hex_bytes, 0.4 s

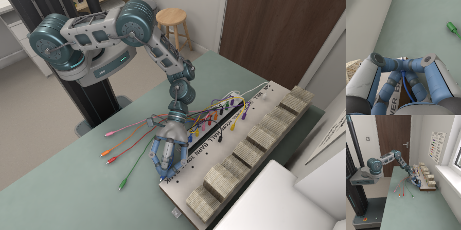R -56 606 235, -25 44 -86, 3 90 44, 6, tips 0 -10 153, 9 0 153, 0 15 157, -16 0 156. Camera 1404, -4 80 60, 100 5 0

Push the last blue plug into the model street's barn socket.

8A775D75874A7507F2FFF800800800800800800800800800800800800
